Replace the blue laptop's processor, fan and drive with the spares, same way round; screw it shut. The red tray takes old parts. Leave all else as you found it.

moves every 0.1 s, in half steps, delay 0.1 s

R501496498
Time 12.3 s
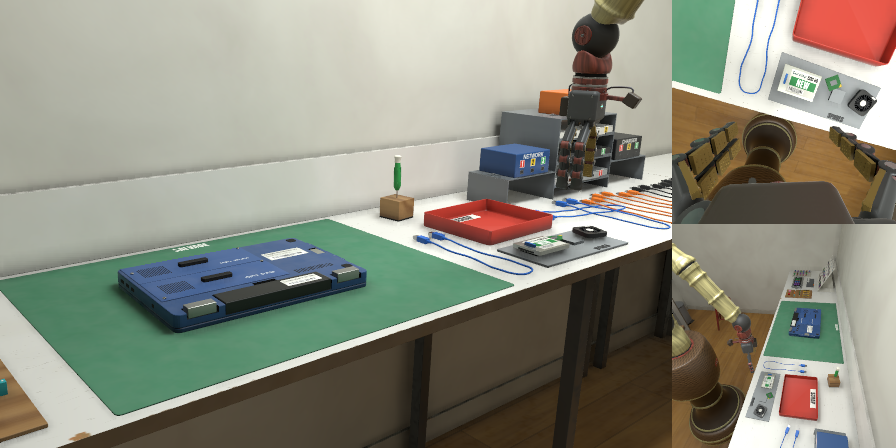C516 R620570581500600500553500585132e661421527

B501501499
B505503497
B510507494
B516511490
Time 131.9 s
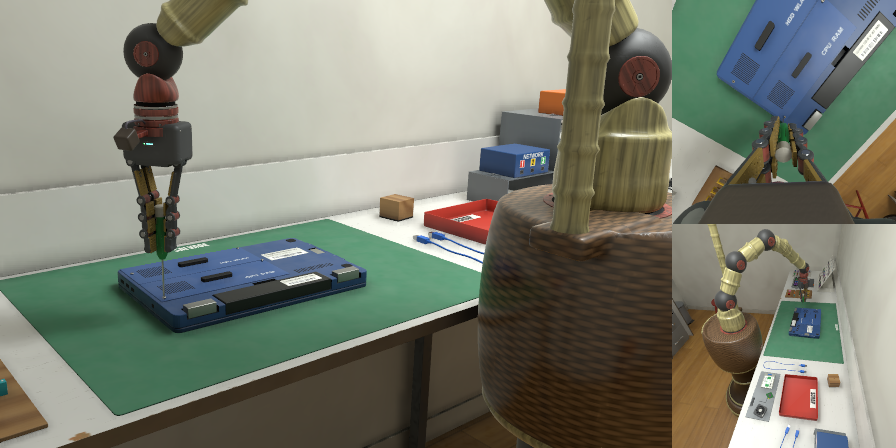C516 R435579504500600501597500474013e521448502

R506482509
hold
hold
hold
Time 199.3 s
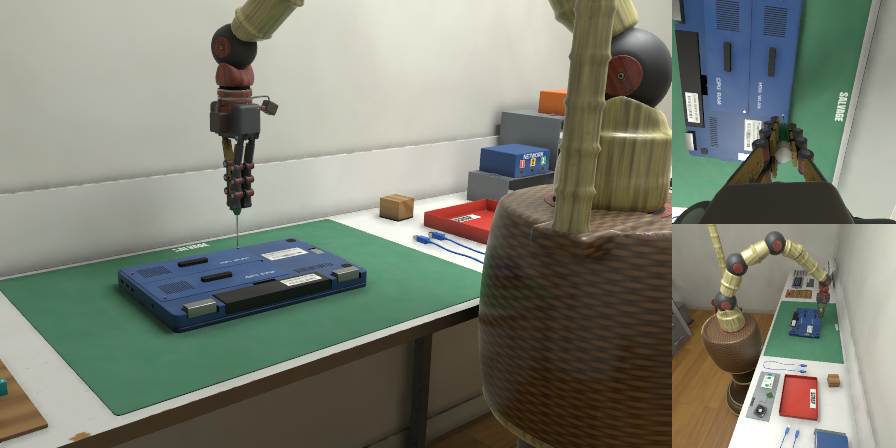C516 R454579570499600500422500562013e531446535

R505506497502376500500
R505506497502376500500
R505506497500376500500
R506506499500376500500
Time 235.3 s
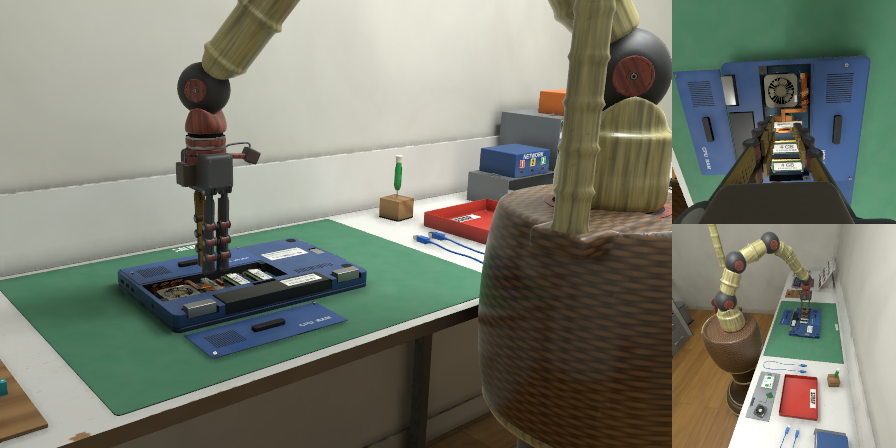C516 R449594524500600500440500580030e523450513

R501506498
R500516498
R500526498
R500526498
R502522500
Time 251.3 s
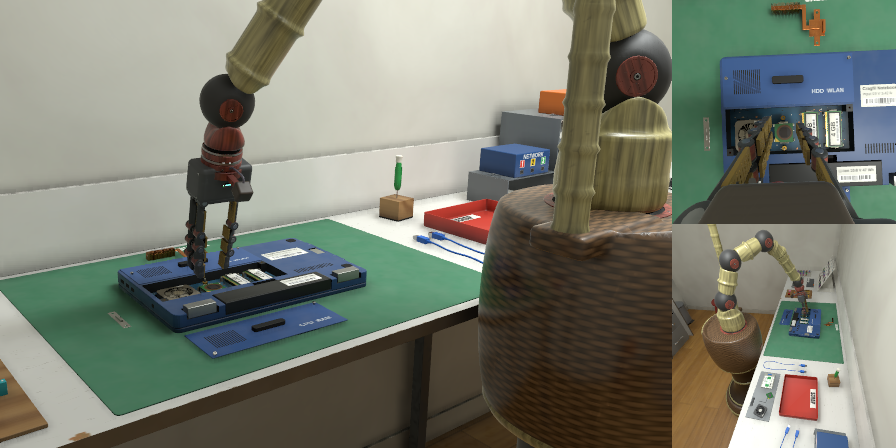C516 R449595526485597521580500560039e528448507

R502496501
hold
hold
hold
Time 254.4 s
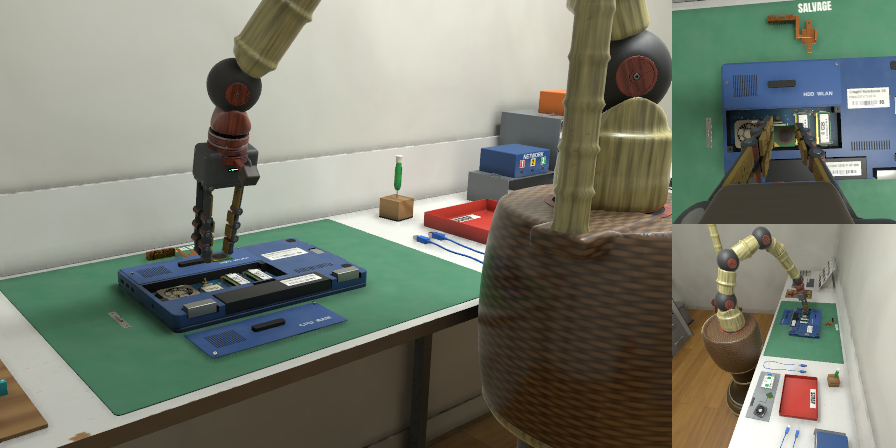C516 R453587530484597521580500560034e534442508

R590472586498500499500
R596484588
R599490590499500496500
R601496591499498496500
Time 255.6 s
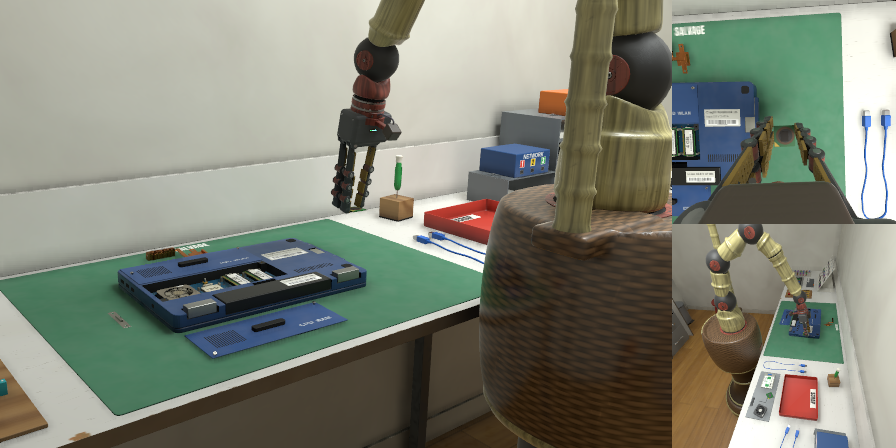C516 R512581587486598515578501562034e565427537

R604498595
R602498595499500496500
R602498595
R602498595499498496500
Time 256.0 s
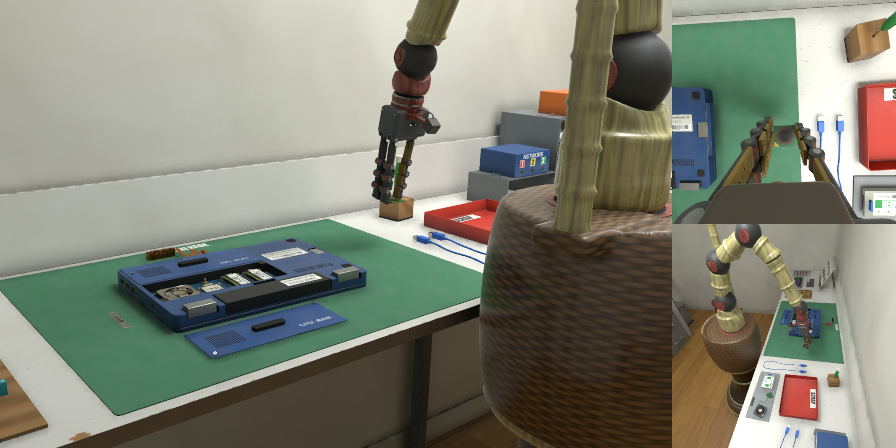C516 R533581606488598514578501562034e575427547

R603498597
R603498597
R602498595499500496500
R602498593
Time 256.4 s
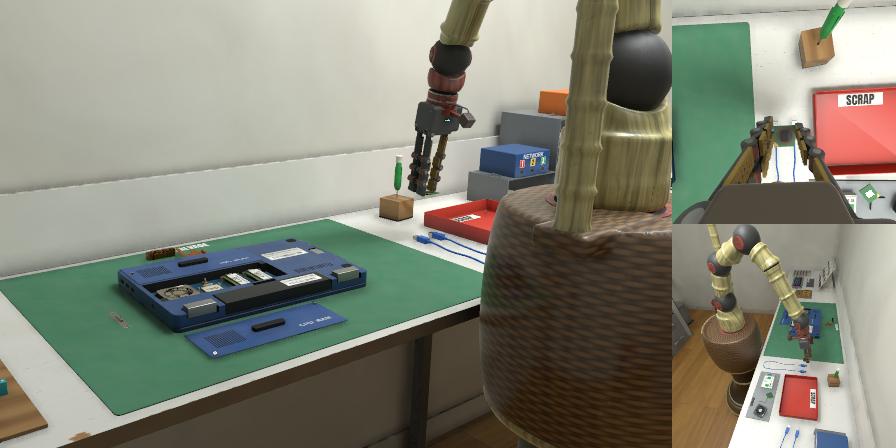C516 R551581624488599513577501563034e584430557

R600500596499498496500
R598502594499498496500
R597508590499498496500
R592516585
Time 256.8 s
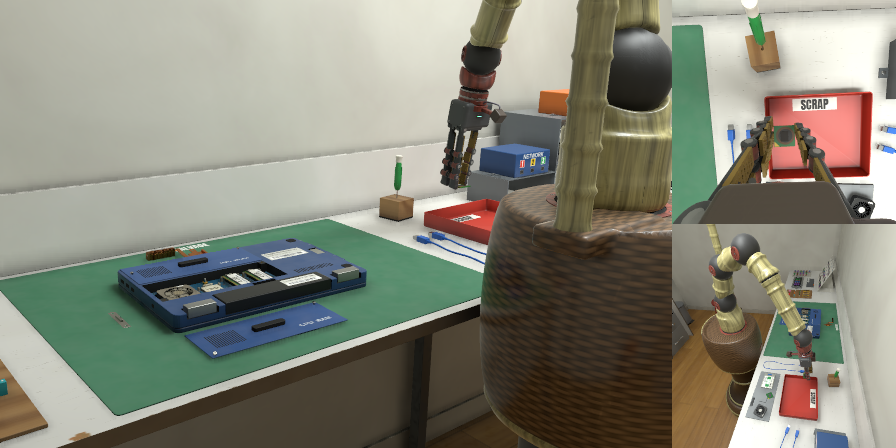C516 R575582646490599510577501564034e594436569

R584526577
R566540563
R547548544
R524542523
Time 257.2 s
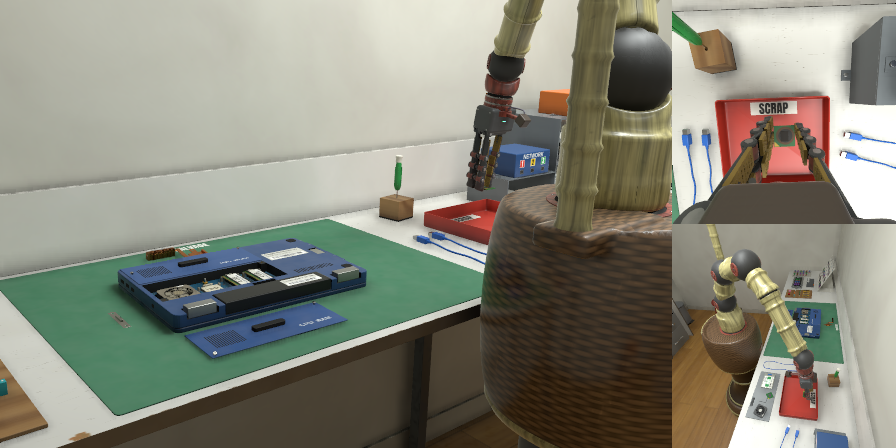C516 R592587663490599510576501565034e602446580

R508530506
R500512498
hold
hold
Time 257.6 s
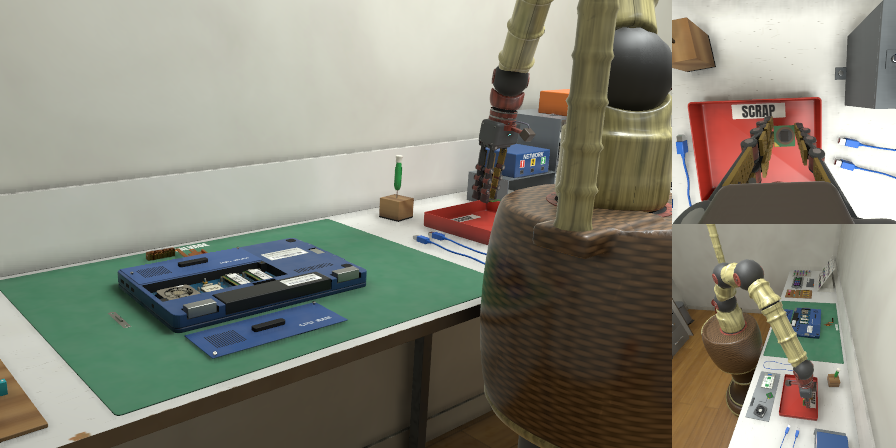C516 R596595666491599510576500565034e604451585

hold
R500498500
hold
hold
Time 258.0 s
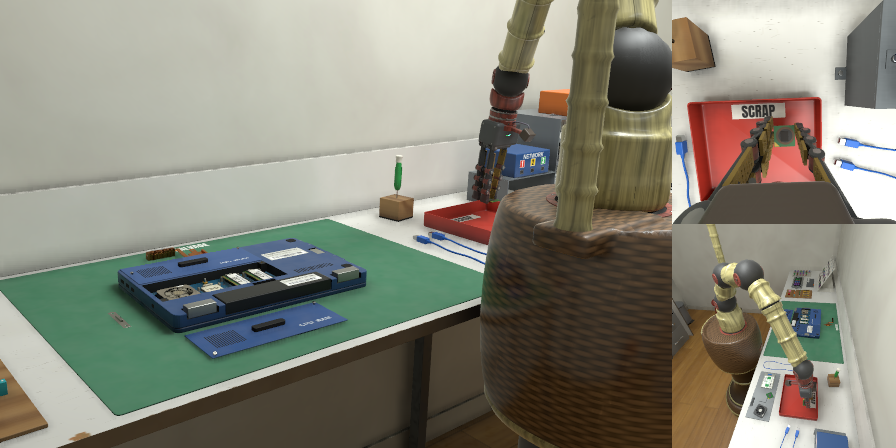C516 R596595666491599511576500565034e604452585

hold
R499496496
hold
R497496495
R495496495
hold
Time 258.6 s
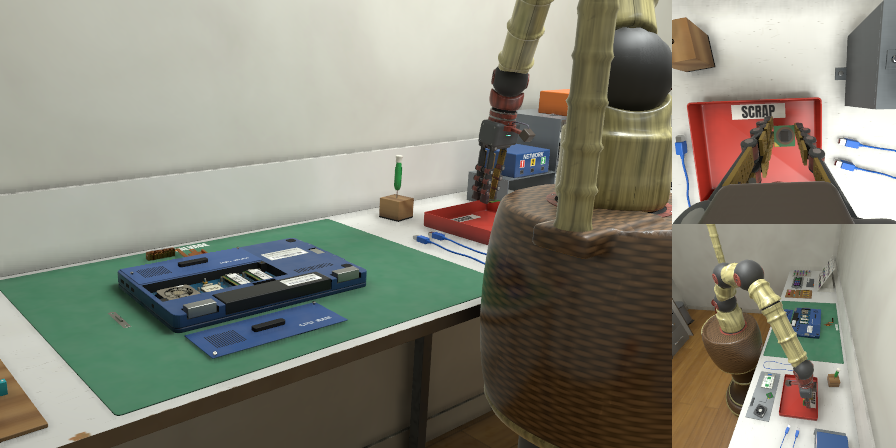C516 R595595666491599511576500565034e603451585

R499496496
hold
hold
R500506498
R500522498
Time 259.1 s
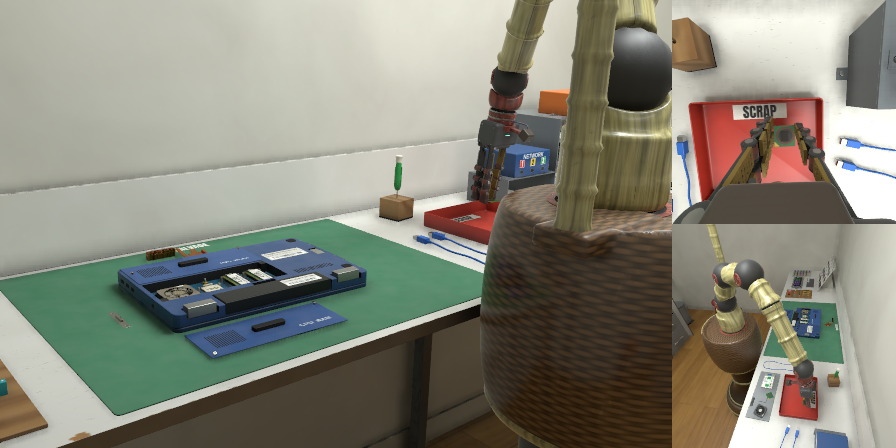C516 R595595666491599511576500565034e603451585

R499538496
R501544496
R501538496
R500522498
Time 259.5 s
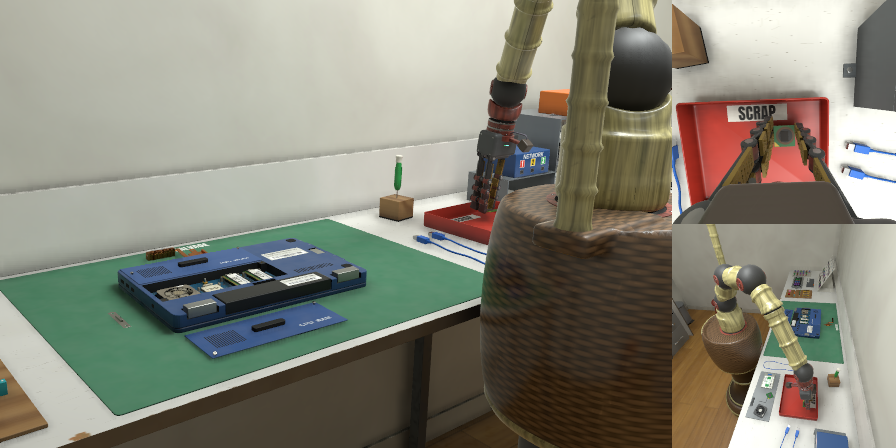C516 R595602666491599510576500565034e603456588

R499508496
hold
hold
hold
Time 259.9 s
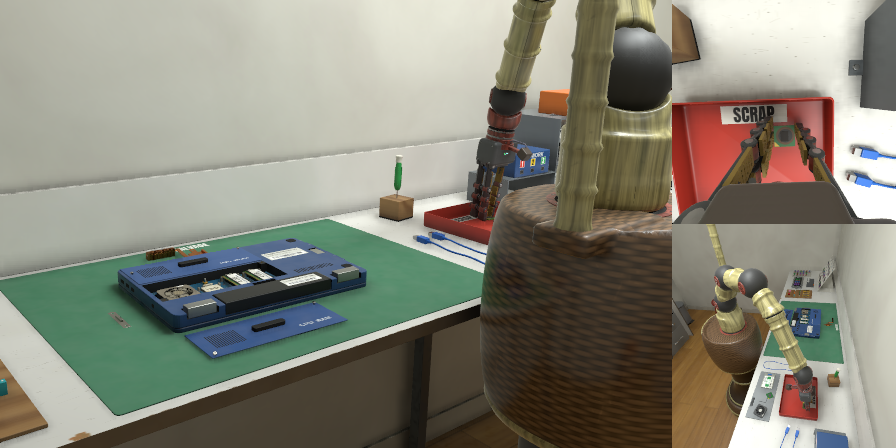C516 R595606666491599511576500565034e603458589

hold
hold
hold
R502498500
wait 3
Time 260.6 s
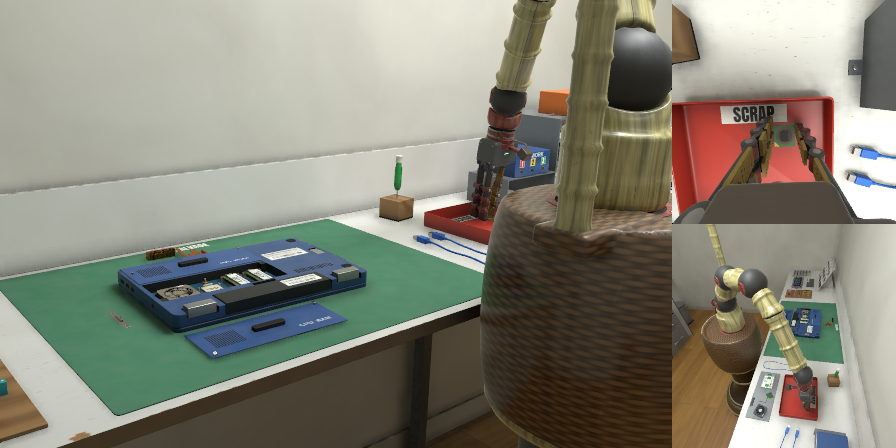C516 R595606666491599511576500565034e603458589

R500498498500500500510
hold
hold
hold
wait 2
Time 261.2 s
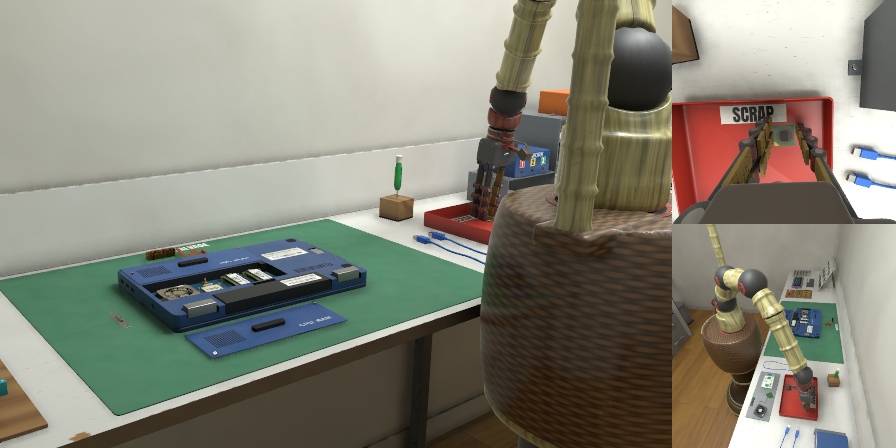C516 R595606666491599510576500565041e603459589

hold
hold
R499480496
R499460496
R501436496500502500497
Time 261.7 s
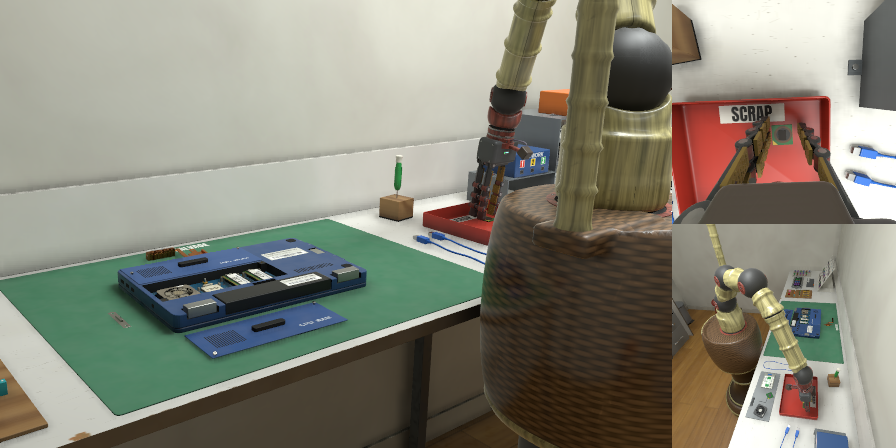C516 R595604666491599510576500565044e603458589

R507428486500506500497
R526436461501524498497
R547454428499544496500
R565474399499564496500
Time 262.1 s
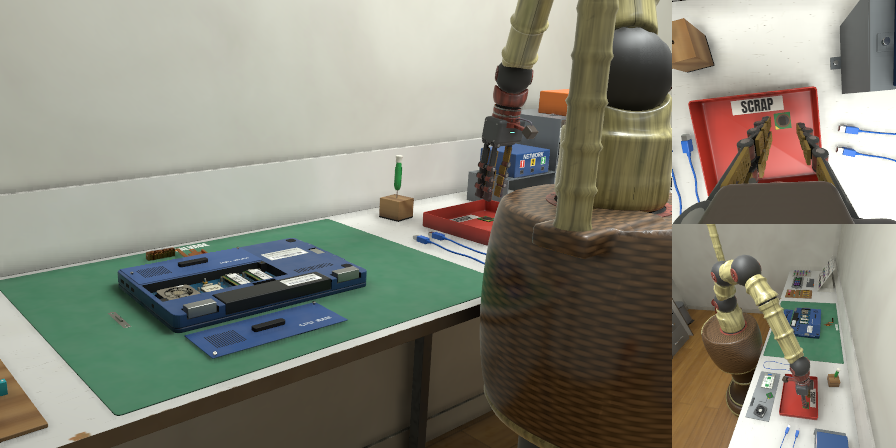C516 R599592660493599512583499555041e604448582

R576486386499576496500
R579496381499580494500
R576502384497580495500
R565514399497570495500
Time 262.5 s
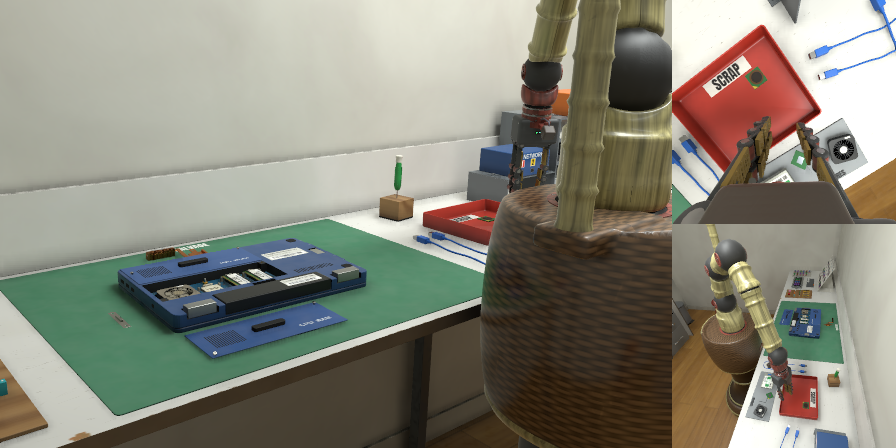C516 R614589638502599513600497505041e609437569

R553522420497554495500e516498490
R533526449497530497500e512508506
R515524474498512499500e507514513
R504514491e501514512
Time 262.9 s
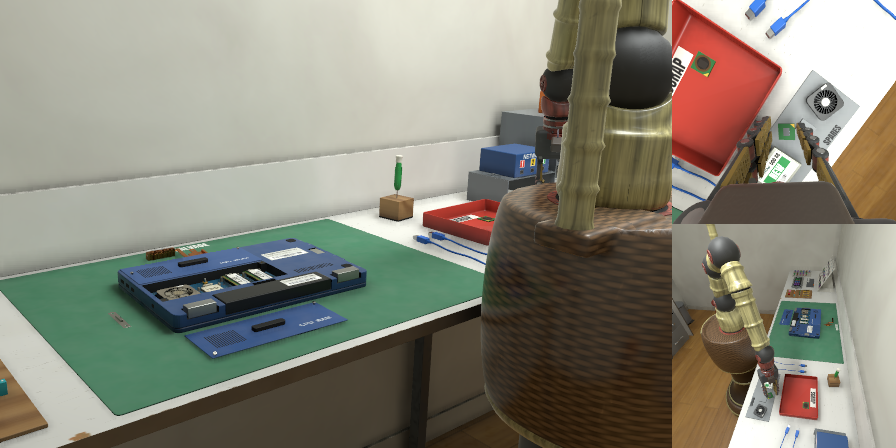C516 R624594624508599510596495473041e612435564

R501502496e499506506
Re499502504
R499496496
hold
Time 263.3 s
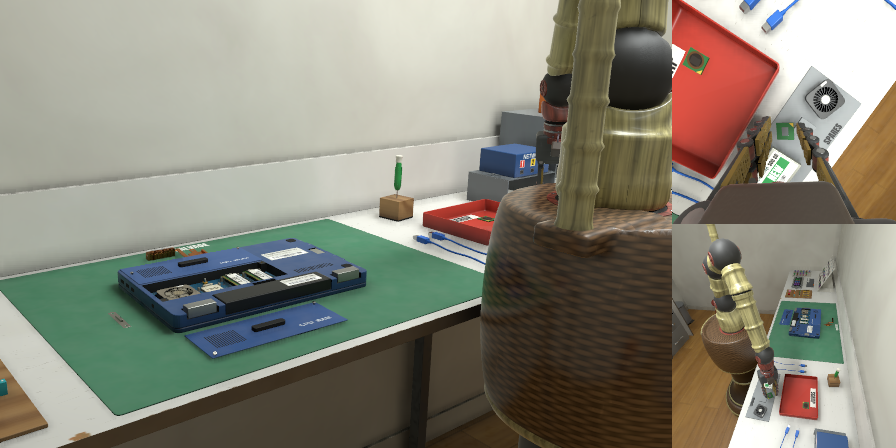C516 R624596623508599509596495473041e613436565

hold
hold
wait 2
R502508491508496492500
R501522487516492488500
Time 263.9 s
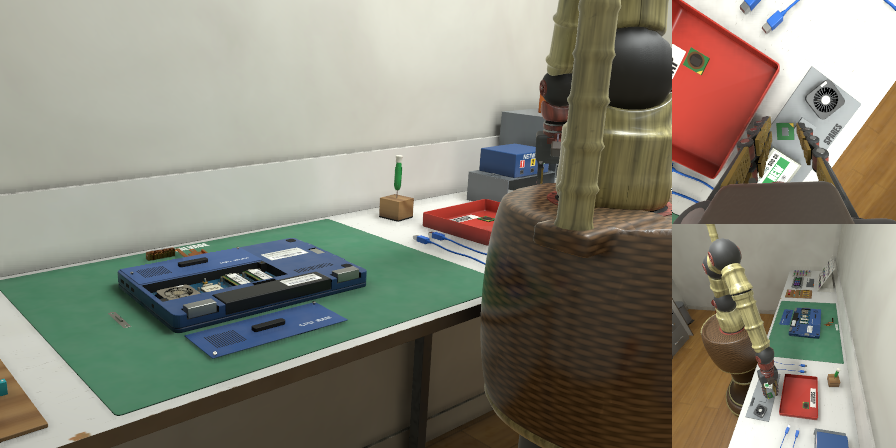C516 R624596623509599510596494473041e613436565

R496534484514492491500
R498536490509494494500
R499528496
R500516498
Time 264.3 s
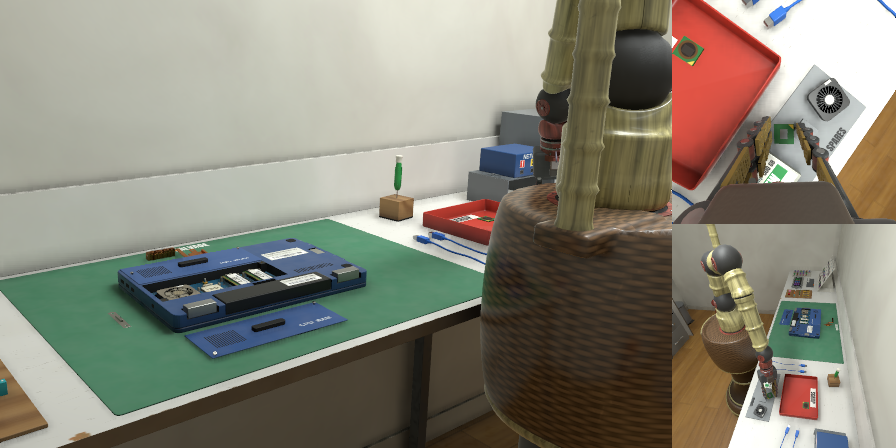C516 R624603621515597518597490477041e611442562

R500504500
hold
hold
R501500498500500500490
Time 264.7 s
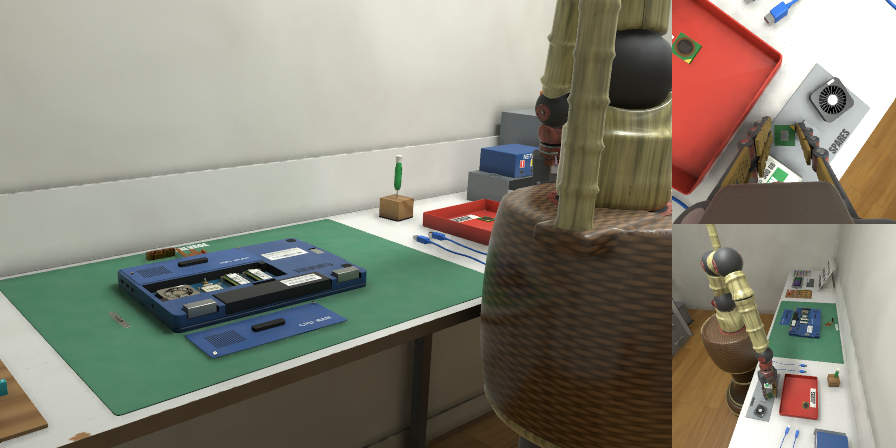C516 R624605621514597519597490477041e610444562

hold
hold
R501500496501502498500
hold
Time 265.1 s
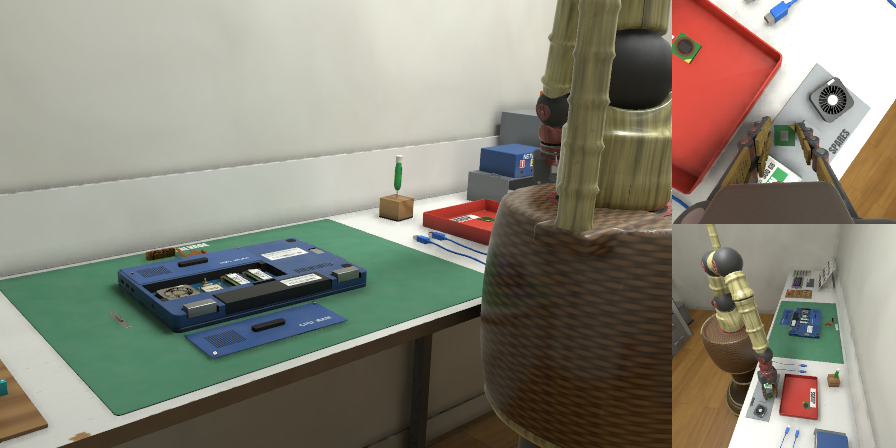C516 R624605621514597518597490477041e611444563

hold
R501500498
hold
hold
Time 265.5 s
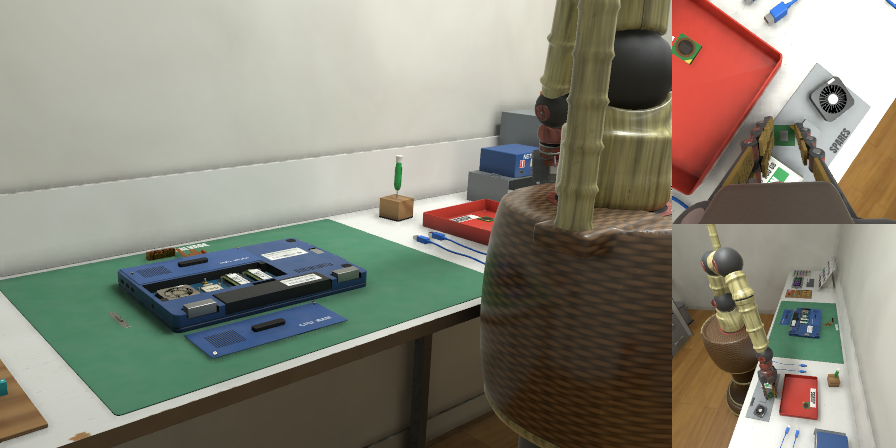C516 R624605621514597519597490476034e610444562

R503500497500500498497
hold
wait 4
R503496497
R503494497
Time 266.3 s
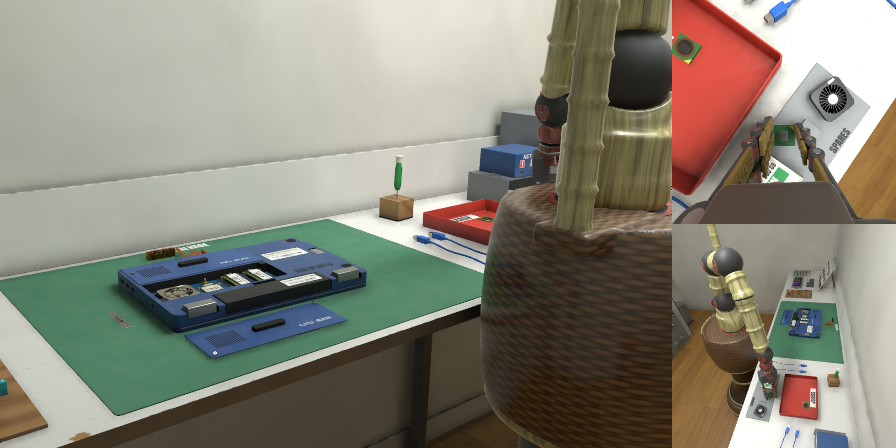C516 R624605621514597518597490476033e610444562

R501490498
R500488498
hold
hold
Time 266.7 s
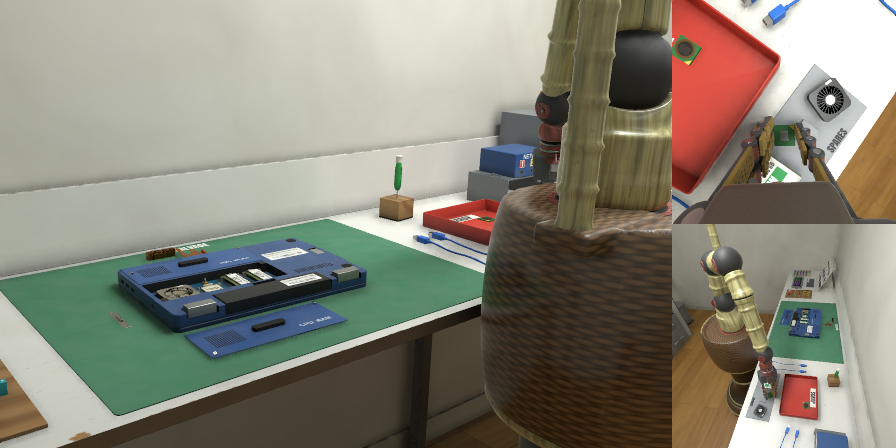C516 R624603621515597519597490476033e610443561

hold
R500496498
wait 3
R500480498
R499462496
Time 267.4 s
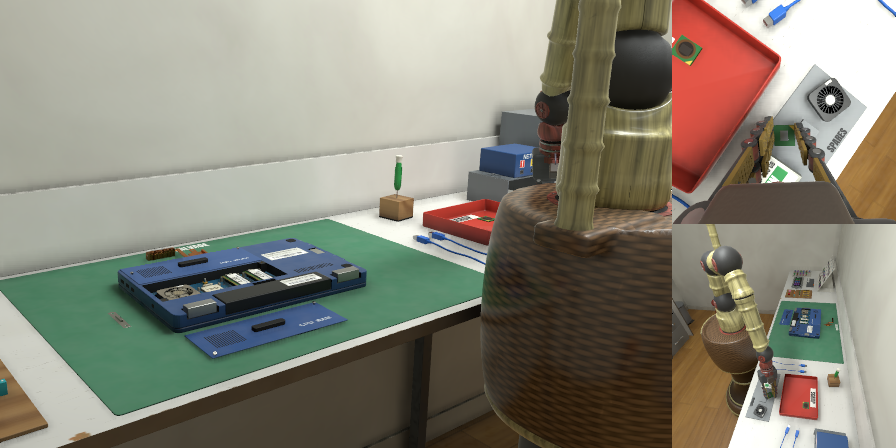C516 R624603621515597518597489476033e610443561

R495436495500496500500
R485420489500492502500
R458420477500484502500
R429438459500474502500
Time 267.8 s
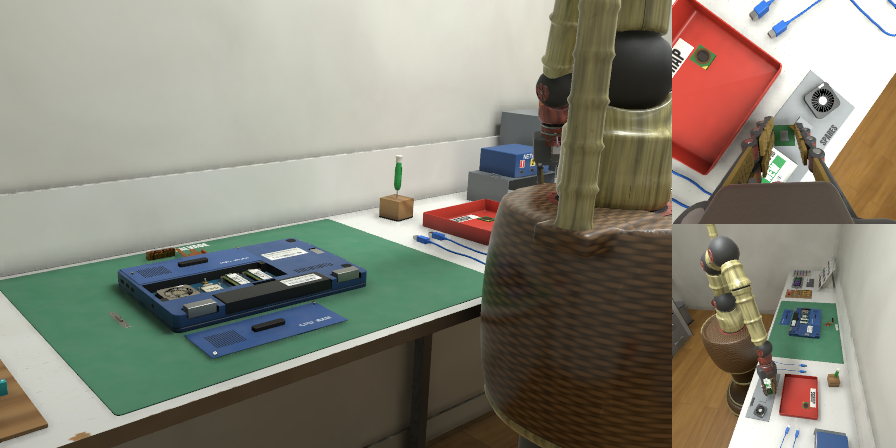C516 R623592621514597519597490479033e609434556

R403458446500456502500
R399472443501442504500
R422486455499450504500
R450494471499466502500
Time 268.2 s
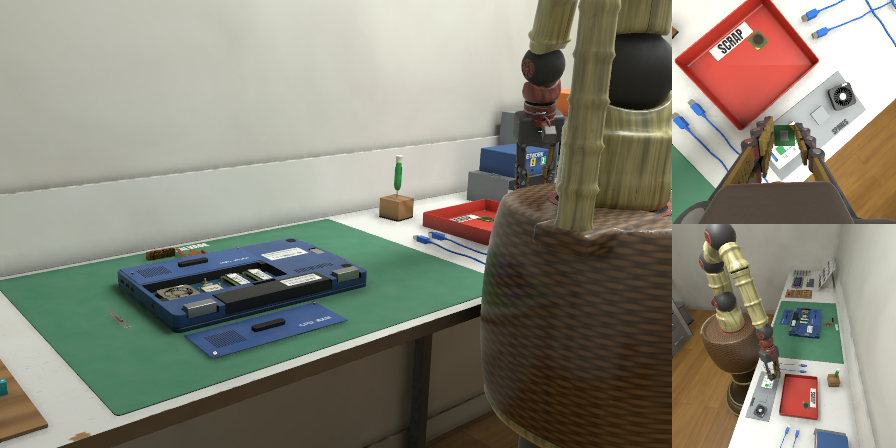C516 R606582611507597523599491507033e603424545

R464498480499474502500
R467498481499476502500
R469498481499478504500
R468498479500478502500
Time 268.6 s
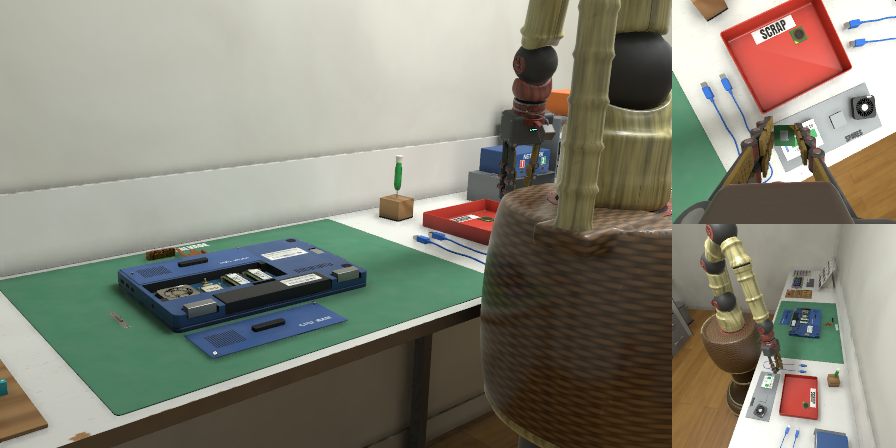C516 R597582606501597523596492528033e600420546

R468498479500478502500
R459496475499472502500
R448496469499462502500
R436498464499454504500
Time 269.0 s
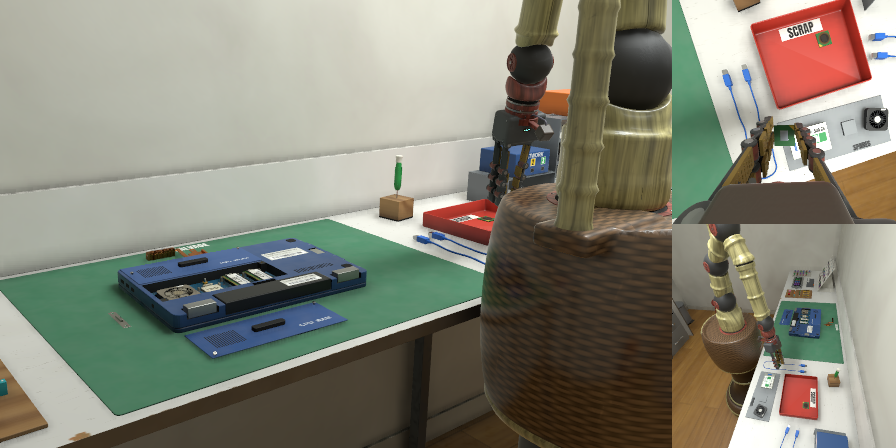C516 R590581602497597523589492544033e598417549

R431498459497450507500e498530420
R405496446496434509500
R382496433496418509500
R375494432496414507500
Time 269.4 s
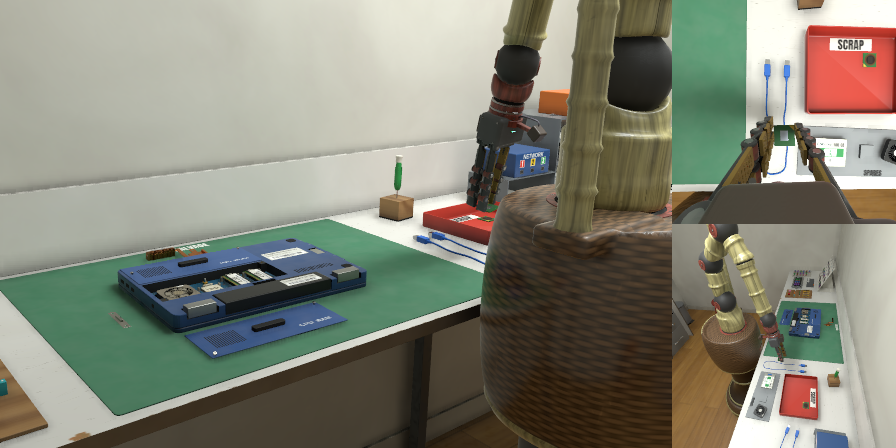C516 R575582594488598519569495572033e595421537

R377498432495412505500e470518476
R379498431495412503500
R379496431493412504500
R381494429493412504500
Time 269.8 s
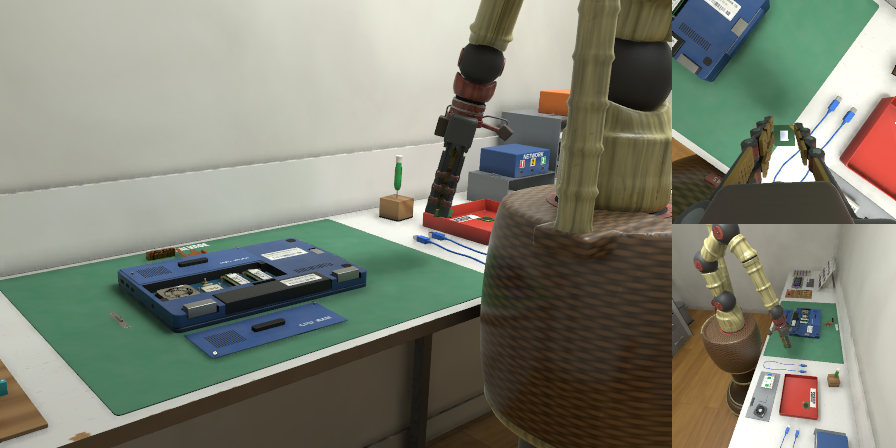C516 R550582580479598505514498599033e589424531

R381496429493410504500
R383498429492412502500
R381496431494412501500
R382496433494412501500
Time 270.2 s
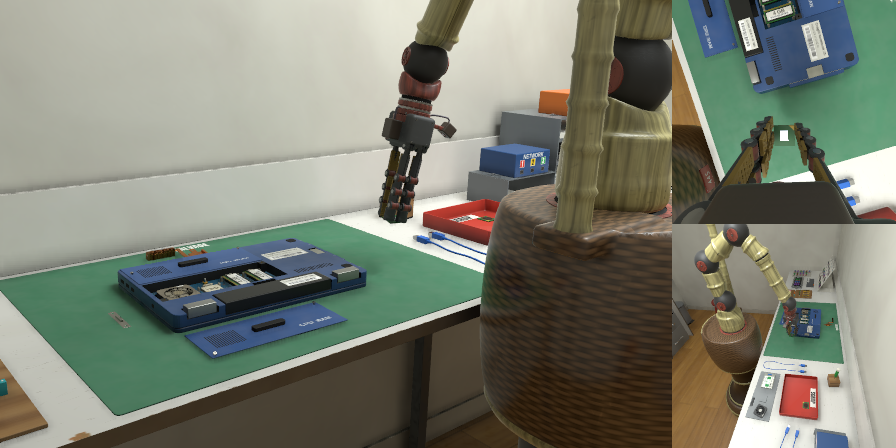C516 R525582565482597487453503588033e577428531

R384496433494412499500
R384496433496412499500
R384496433496412499500
R384498434496414499500
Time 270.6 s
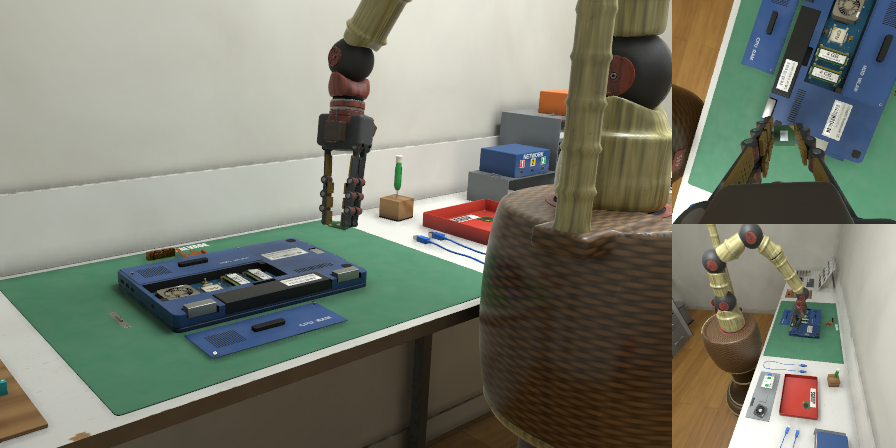C516 R500581551495597476410506544033e559434530

R385500436497414497500
R387502438499416496500
R389508437500418498500
R394516440498430499500
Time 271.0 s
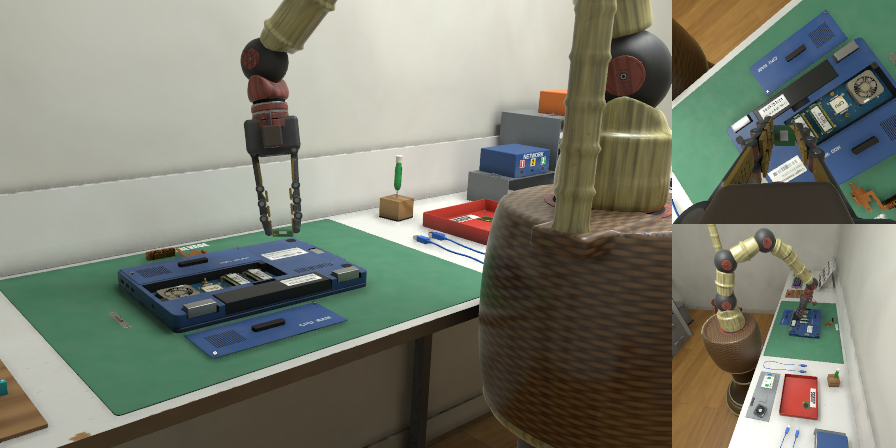C516 R475582537514596478402511483033e538444526

R403524445500444500500
R422538456500462500500
R443548468500476502500
R472546484
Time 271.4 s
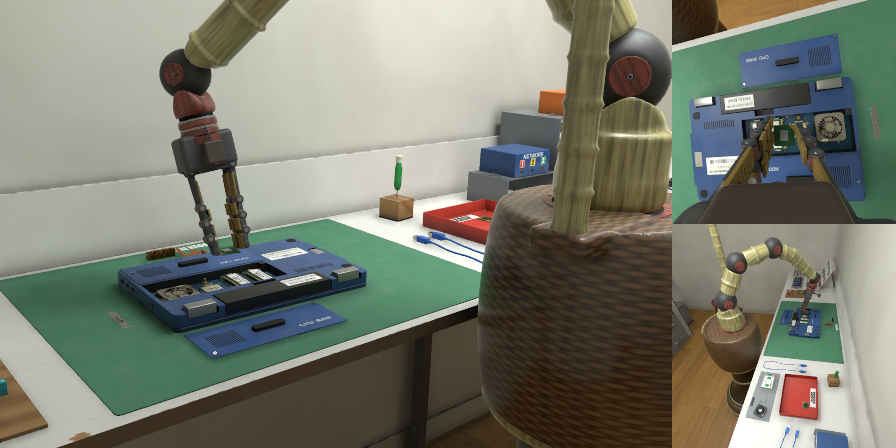C516 R454587525524596486418513444033e521458518

R491532496
R502516501
R504504501500500502500
hold
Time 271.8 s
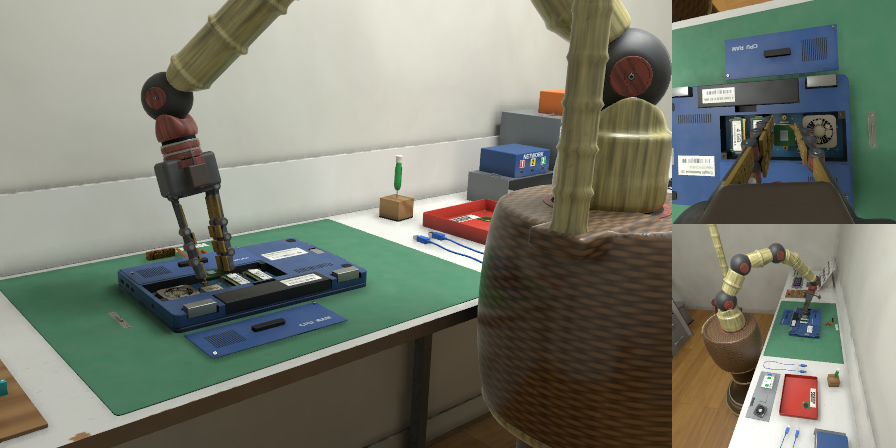C516 R450595523525596487421512441033e516465517

hold
hold
hold
R504496501
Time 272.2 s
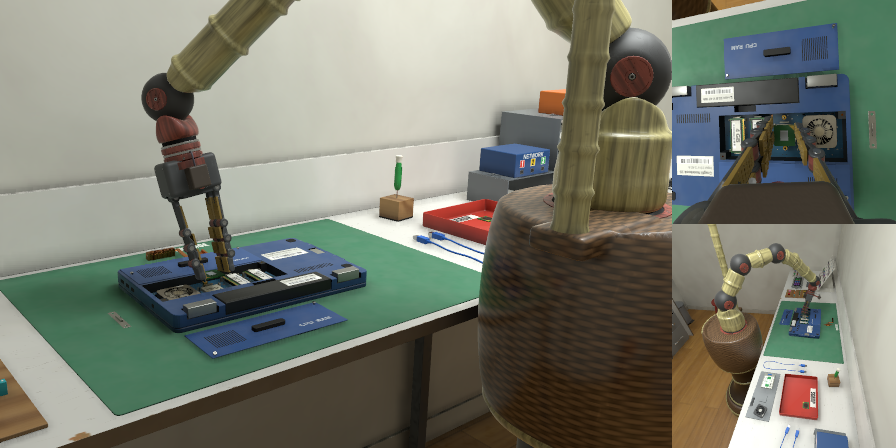C516 R450596523524596487421512440033e516465517

R505496503
R505496503
hold
hold
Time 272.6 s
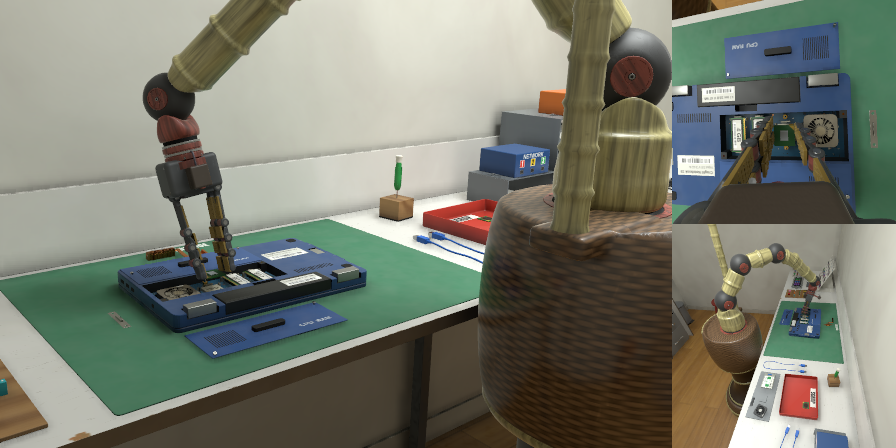C516 R450596523524596487421512440033e516465517

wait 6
R504506499
R506516499
R506524499
R502520500
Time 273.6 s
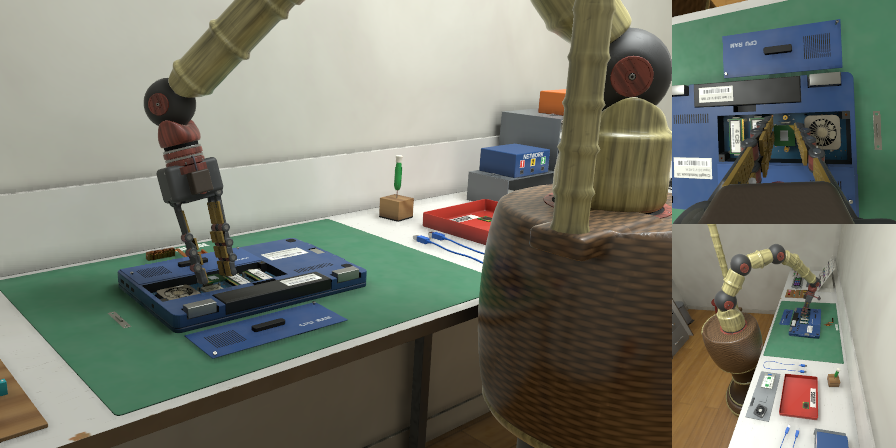C516 R451598523525596487421512440033e515466517

R502514500
R502508500
hold
hold
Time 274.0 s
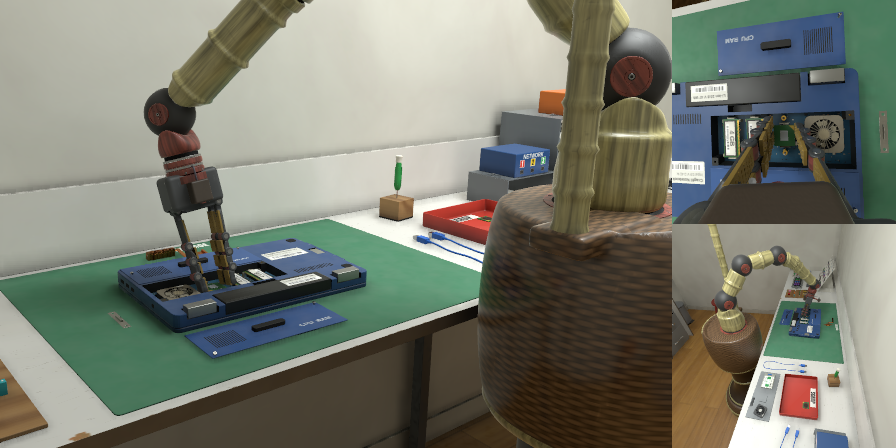C516 R451602523524596487421512440033e514468518

R504494499
R504492499498500500500
hold
hold
R502498500
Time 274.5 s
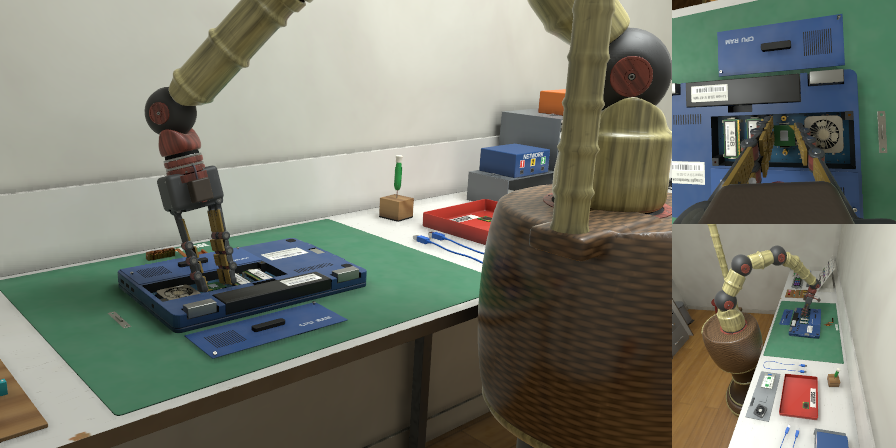C516 R451601523524596486421511440033e515468518

R502502500
hold
hold
R504498499500500500504
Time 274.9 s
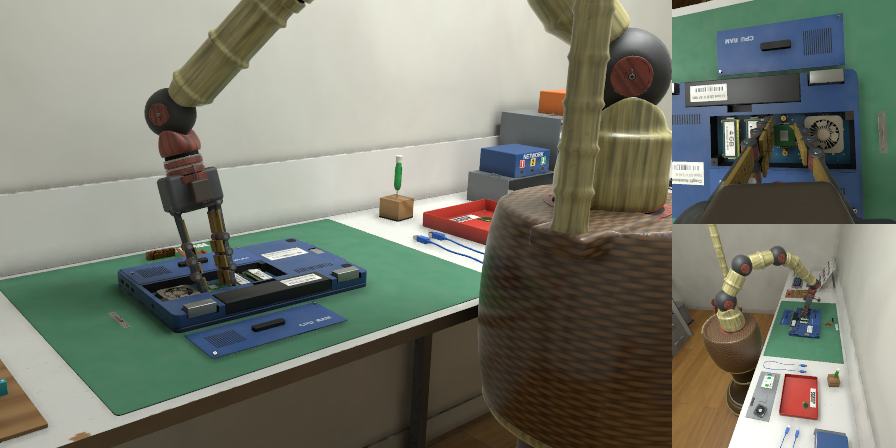C516 R451602523524596486421511440033e514468518

hold
hold
hold
hold
hold
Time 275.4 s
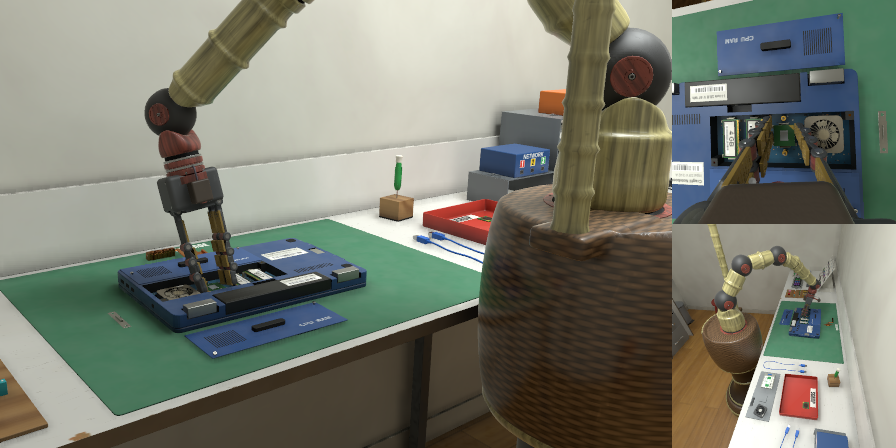C516 R451602523524596486421511440037e514468518

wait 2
R504482499500500500524
R502466500500504500500
R498452499502520501500
R497454497503542503500
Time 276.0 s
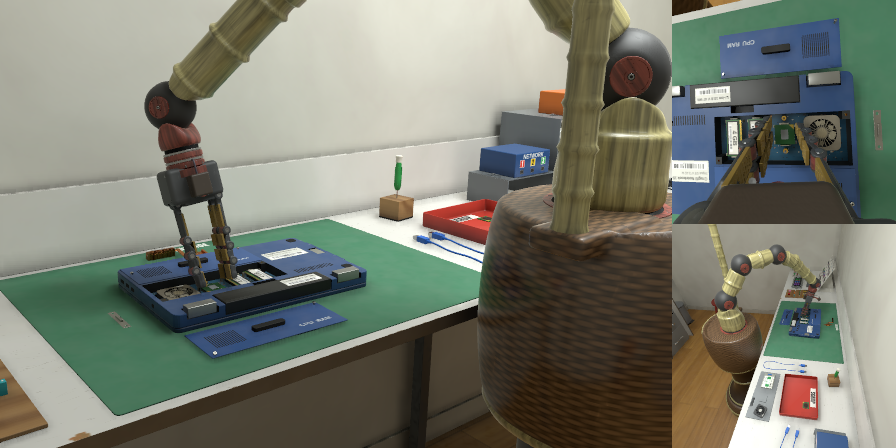C516 R451598523524596486419511442037e515466518

R493466496505572505500
R488482493508596506500
R488490491509608504500
R486492491509610504500
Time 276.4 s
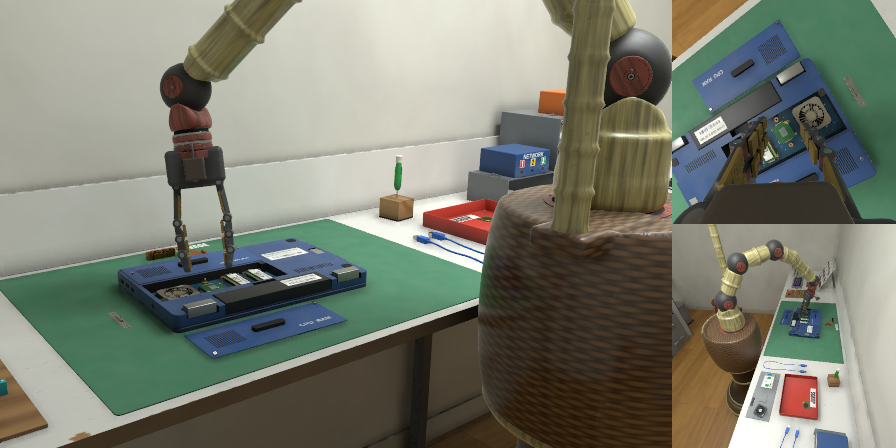C516 R449593522513597481402510484054e520459519

R486492491511610502500
R486494491510608500500
R486494491510608498500
R486496493509606496500
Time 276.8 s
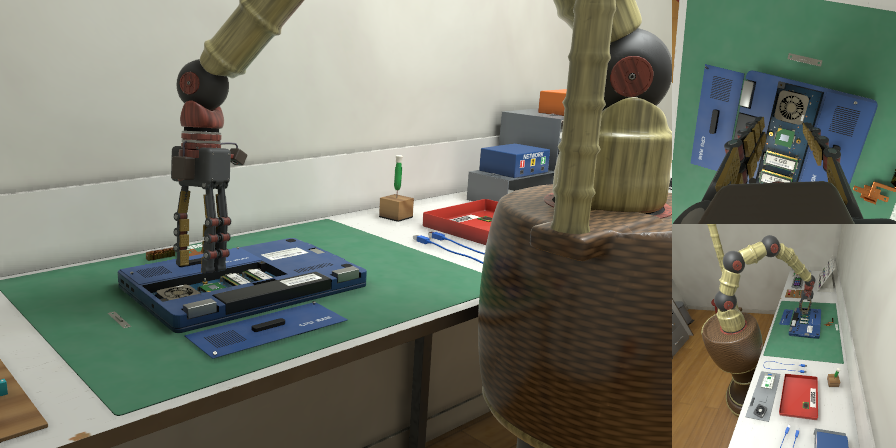C516 R445592520495599485426507567061e525454516

R488496494507604494500
R488496493507600494500
R490498492506600492500
R488498493504604491500
